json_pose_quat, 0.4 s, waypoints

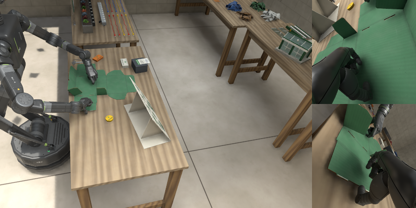R 464 -259 13, 33 21 -92, 14 95 27, 29, tips 16 16 107, 16 78 107, 6 44 75, -10 40 66, -21 39 60. L 488 49 -1, 1 0 -100, -40 92 -1, 29, tips 15 -16 107, 16 -77 107, 6 -44 74, -10 -40 66, -21 -39 60. Base. Camera 597 -1569 1324, 20 69 -70, 98 -19 9
{"right": {"position": [0.464, -0.259, 0.013], "rotation": [0.157, 0.089, 0.976, 0.122], "gripper": 0.029, "thumb": [0.016, 0.016, 0.107], "index": [0.016, 0.078, 0.107], "middle": [0.006, 0.044, 0.075], "ring": [-0.010, 0.040, 0.066], "little": [-0.021, 0.039, 0.060]}, "left": {"position": [0.488, 0.049, -0.001], "rotation": [0.005, -0.206, 0.979, -0.002], "gripper": 0.029, "thumb": [0.015, -0.016, 0.107], "index": [0.016, -0.077, 0.107], "middle": [0.006, -0.044, 0.074], "ring": [-0.010, -0.040, 0.066], "little": [-0.021, -0.039, 0.060]}, "base": [0.000, 0.000, 0.000]}

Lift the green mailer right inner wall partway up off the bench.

{"right": {"position": [0.466, -0.246, 0.045], "rotation": [0.074, 0.099, 0.964, 0.237], "gripper": 0.027, "thumb": [0.015, 0.018, 0.106], "middle": [0.006, 0.044, 0.074]}, "left": {"position": [0.486, 0.050, -0.012], "rotation": [0.000, -0.203, 0.979, -0.002], "gripper": 0.031, "thumb": [0.012, -0.016, 0.108], "index": [0.015, -0.079, 0.108], "little": [-0.021, -0.039, 0.059]}}
